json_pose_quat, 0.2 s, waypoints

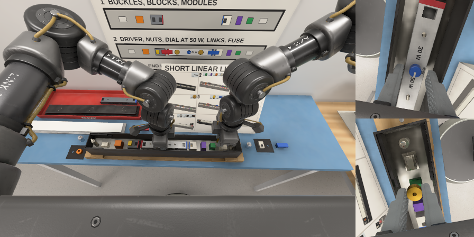R 365 -157 963, 0 0 -100, -100 2 0, 21. L 371 55 927, 0 0 -100, 100 -3 0, 32. Base. Head 0 57. Camera 120 -1 1495, 54 0 -84, 0 -100 0
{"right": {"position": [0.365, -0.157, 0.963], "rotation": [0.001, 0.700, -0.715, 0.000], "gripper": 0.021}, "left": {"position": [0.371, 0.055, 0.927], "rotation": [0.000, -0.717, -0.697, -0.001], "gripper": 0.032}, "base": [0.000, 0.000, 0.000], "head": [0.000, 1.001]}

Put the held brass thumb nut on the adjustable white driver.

{"right": {"position": [0.365, -0.136, 0.962], "gripper": 0.012}, "left": {"position": [0.371, 0.057, 0.964], "rotation": [0.001, -0.716, -0.698, 0.000]}}
